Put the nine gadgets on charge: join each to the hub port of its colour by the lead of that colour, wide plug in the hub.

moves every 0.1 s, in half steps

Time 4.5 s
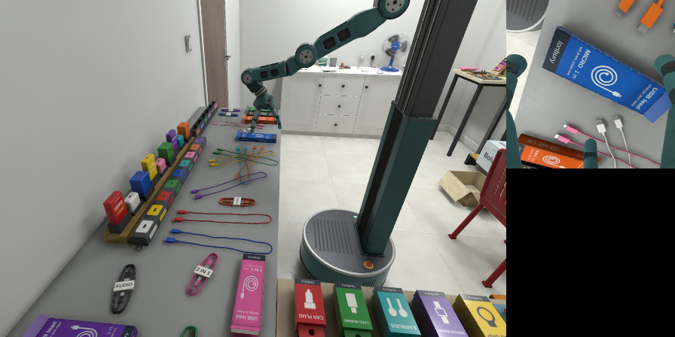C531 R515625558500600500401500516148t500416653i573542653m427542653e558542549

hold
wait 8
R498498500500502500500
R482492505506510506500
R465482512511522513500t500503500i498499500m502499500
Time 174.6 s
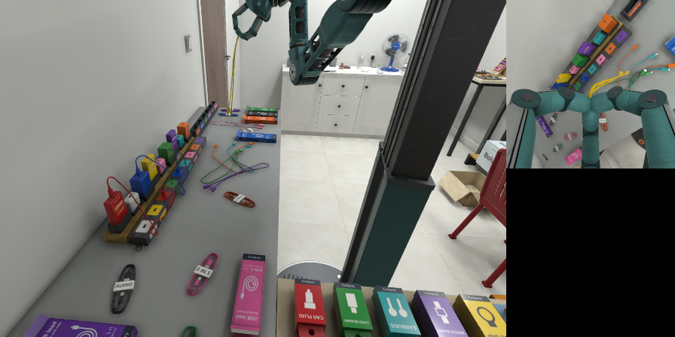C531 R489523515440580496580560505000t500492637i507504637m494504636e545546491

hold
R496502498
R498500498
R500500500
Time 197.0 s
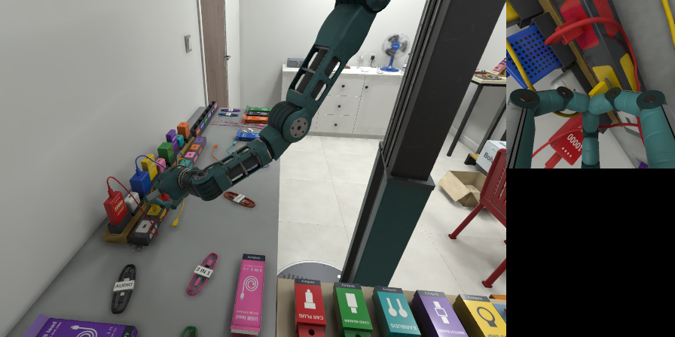C531 R425626409426566511523540411000t500491637i505503635m491505637e523562412

R500512500t500512491i488493489m515491487
R500512500i486492488m516491486
hold
hold
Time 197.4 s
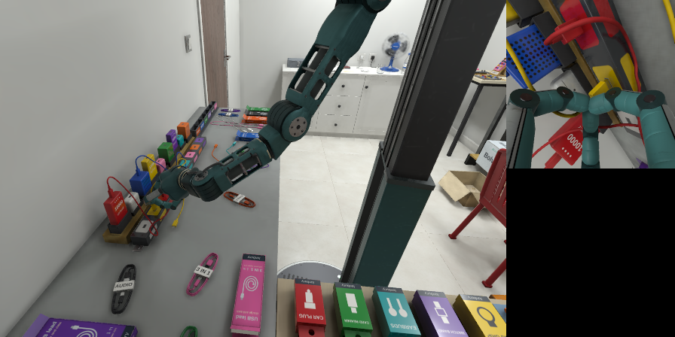C531 R425626409426566511523540411000t500491637i505503635m491505637e522561412

R500516500t500515488i483490484m519489482
R502520500t500521481i476486473m526485470
R502524502t500524478i474485469m529484466
R502522502i474485468m529483465
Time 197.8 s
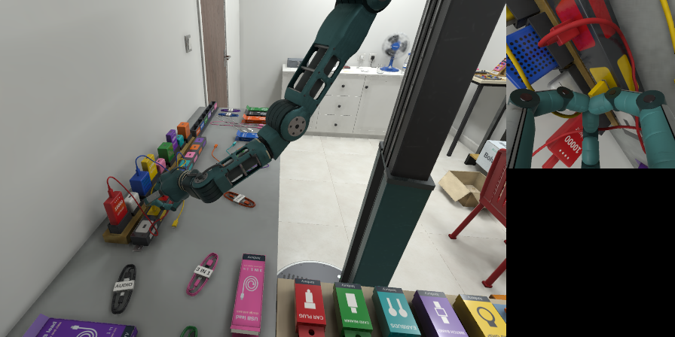C531 R425627409426566511523540411000t500491637i505503635m491505637e521560411

R502522502
R504524502t500524477
R504528502
R502532502
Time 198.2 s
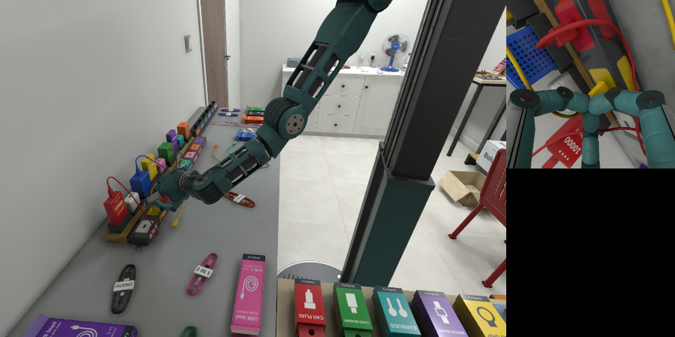C531 R425627409425565511522540411000t500491637i505503635m491505637e519559410

R504532502
R504532502
hold
hold
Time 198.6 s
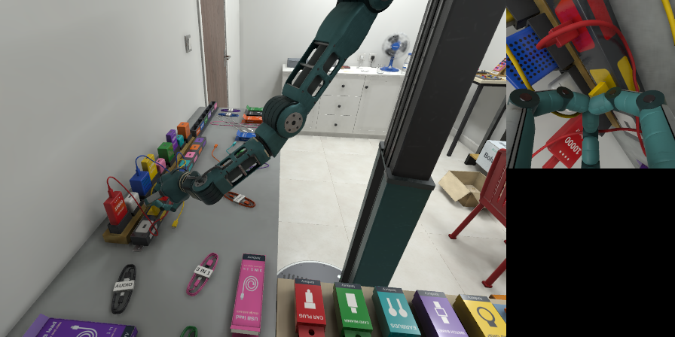C531 R425627409424565511522541411000t500491636i505503635m491505637e518558410

R504522502
R504512502t500523478i474485469m529483466
R502506502t500517485i480489479m523487476
R502502502t500505494i495497493m508495491
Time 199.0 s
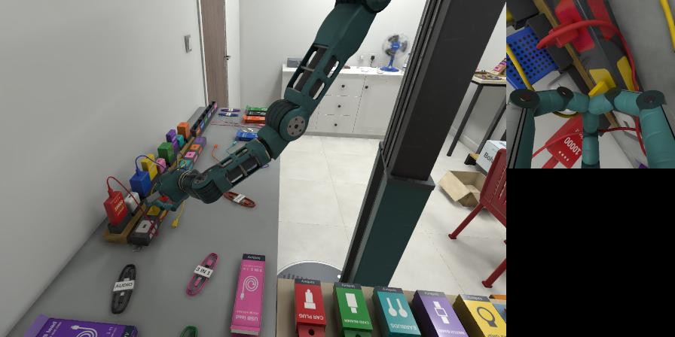C531 R425627409426566511523540411000t500491637i505503635m491505637e522561411

Rt500495500i507504501m496502499
R502502502t500493499i509505501m494503499
R504498502t500492501i510506503m493504501
R506494500t500496501i505503502m496502501
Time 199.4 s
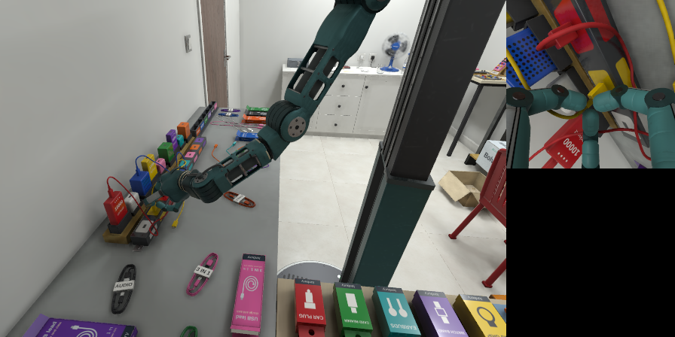C531 R425627409426567511523540411013t500485636i512507636m487507636e522561412

R510492499
R514486499t500499500i501501500m499500500
R522480497
R530474496i502501500m499501500
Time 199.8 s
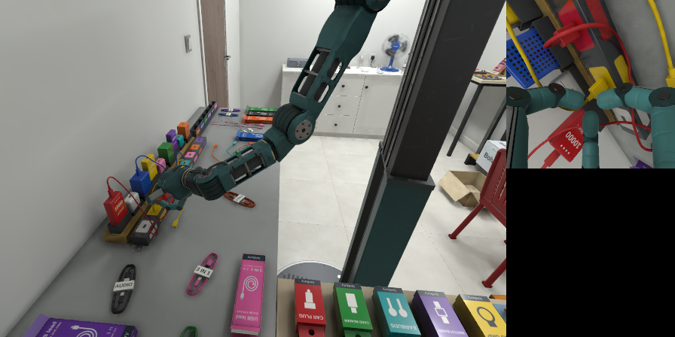C531 R427625409426567511523540411017t500483636i514508637m485508636e528564414

R538466496t500499500
R540464496
R528476496
hold
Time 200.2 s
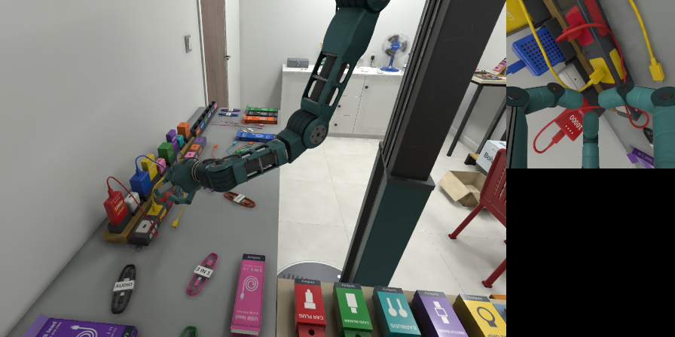C531 R435618408426567511523540411020t500482636i516509637m485509636e537568417

hold
hold
R500500498
R500500498496502500500
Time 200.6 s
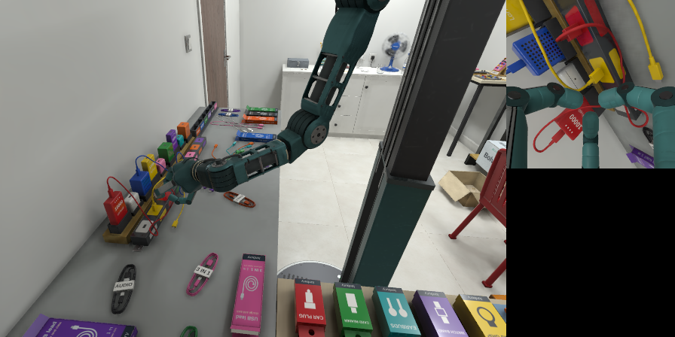C531 R435618408426567511523540411020t500482636i516509637m485509636e537569417

R502502500484508505500
R500504502471516510500
R502508502453526515500
R502508500441536519500
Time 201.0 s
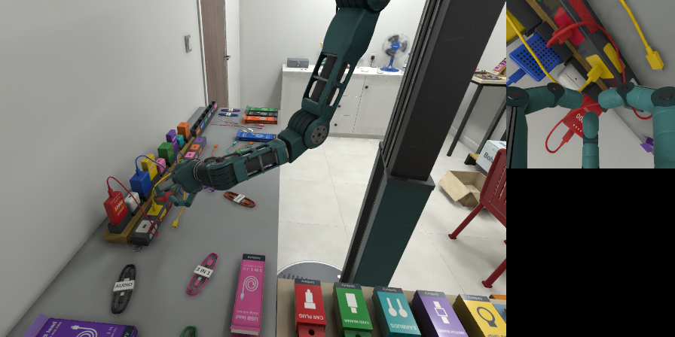C531 R435619408423564506512523403020t500482636i516509637m485509636e538569418

R504510502435542520500
R504508502435542520500
R504508504437544518500
R504508504437546518500m499500500
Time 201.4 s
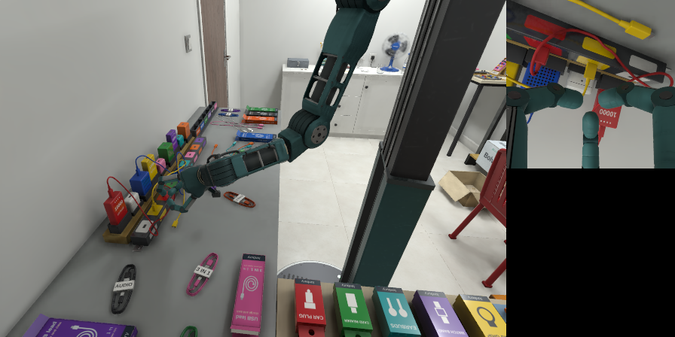C531 R436621408416554503482477404020t500482636i516509637m485509636e538569418

R504508502439548518500
R506508504439550516500
R506506504441552513500
R506506504443554511500
